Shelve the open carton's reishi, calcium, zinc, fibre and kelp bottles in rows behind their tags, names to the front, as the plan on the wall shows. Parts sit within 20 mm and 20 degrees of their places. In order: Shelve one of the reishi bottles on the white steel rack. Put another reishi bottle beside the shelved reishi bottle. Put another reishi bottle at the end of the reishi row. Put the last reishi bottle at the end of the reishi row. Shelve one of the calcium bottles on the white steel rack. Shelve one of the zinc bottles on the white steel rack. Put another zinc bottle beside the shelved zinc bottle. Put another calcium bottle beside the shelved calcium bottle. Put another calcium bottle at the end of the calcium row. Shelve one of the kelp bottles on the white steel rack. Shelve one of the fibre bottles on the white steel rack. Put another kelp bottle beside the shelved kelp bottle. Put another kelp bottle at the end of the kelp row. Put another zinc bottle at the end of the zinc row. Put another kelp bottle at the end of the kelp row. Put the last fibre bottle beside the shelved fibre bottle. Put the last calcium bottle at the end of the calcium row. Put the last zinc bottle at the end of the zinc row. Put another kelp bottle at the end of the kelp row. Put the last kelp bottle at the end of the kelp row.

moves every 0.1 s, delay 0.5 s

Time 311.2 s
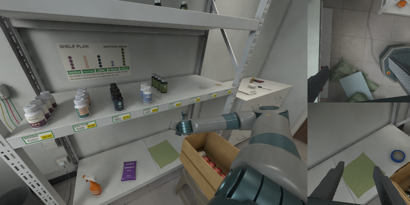C527 R545641417499570571594526477063e623568347 L326503228500600500577500564128e387476186 E460528

R549530487483518508500
R548535487484518509500
R546540488484519510500
R543546491485519510500
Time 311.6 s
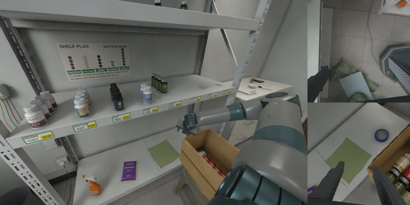C527 R560648415505584553586523455063e624553346 L326502228500600500577500564128e387476186 E460528

R539552495486519511500
R534556499487519510500
R528556502488518509500
R522551503490516508500
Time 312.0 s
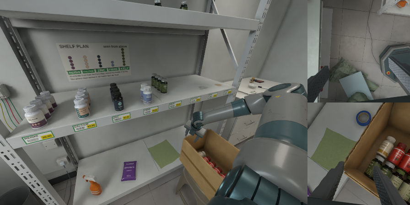C527 R575659411506593535574520436063e624544345 L326502228500600500577500564128e387476186 E460528

R517543504491513506500
R512531503494510504500
R507518502
R503507500
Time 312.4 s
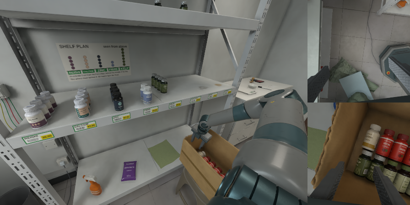C527 R587675410501598519557516419063e624550346 L326502228500600500577500564128e387476186 E460528

hold
hold
hold
hold
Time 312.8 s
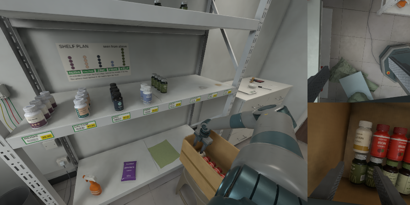C527 R593689411496599510544511411063e624566346 L326502228500600500577500564128e387476185 E460528

hold
hold
R499498499
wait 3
R499507499501500501482
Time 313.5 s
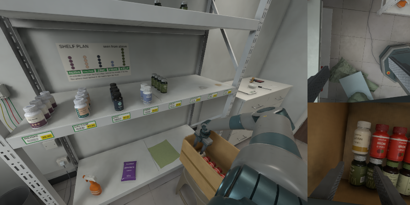C527 R593690411496599510542510410063e624568346 L326502228500600500577500564128e387476185 E460528

R499517499
R499531499502499501500
R499539500
R499544500502499500500
R498544501502500500500
R498539501502500500500
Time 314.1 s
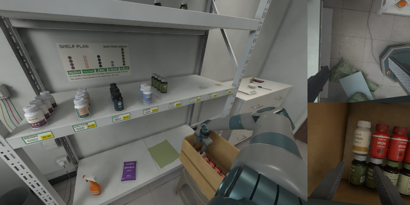C527 R593690411496599510542511410061e624569346 L326502228500600500577500564128e387476186 E460528

R498533502
R499526502
R499521502
R499517501
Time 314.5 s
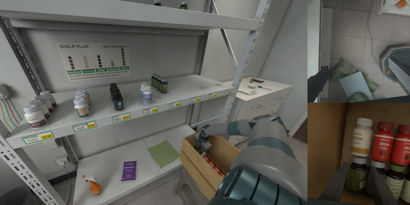C527 R592702411495599511543512411045e623579345 L326502228500600500577500564128e387476186 E460528

R499515501
R499514501
R499512501
R500508501
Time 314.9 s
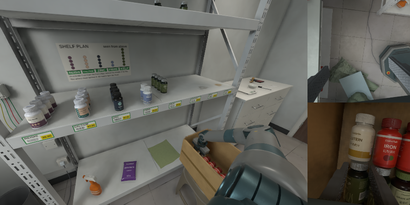C527 R592713412494599512543514411045e620591344 L326502228500600500577500564128e387476185 E460528

R500504500
hold
hold
hold
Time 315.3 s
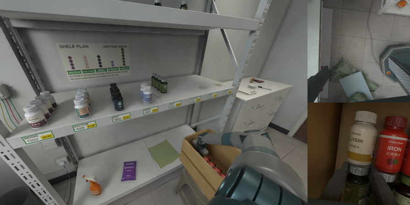C527 R592719413494599513543514411045e617597343 L326502228500600500577500564128e387476186 E460528

R500499499500500500460
R500499499500500500460
R500499499500500500460
R500499499500500500490
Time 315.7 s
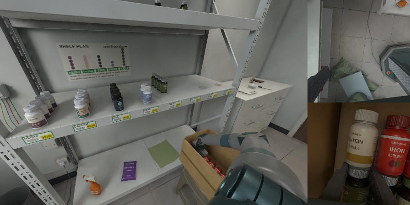C527 R591721413495599513543514411045e616599343 L326502228500600500577500564128e387476186 E460528

R500498500500500500490
R501496500500500500490
R501491500
R501483500
R501476500
R501469500
R503468500
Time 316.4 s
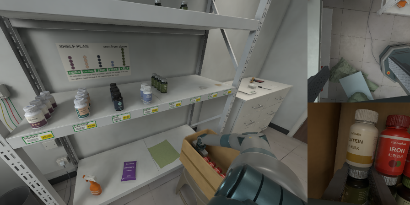C527 R591721413494599513543514411041e616599343 L326502228500600500577500564128e387476185 E460528

R507469502
R508476503
hold
hold
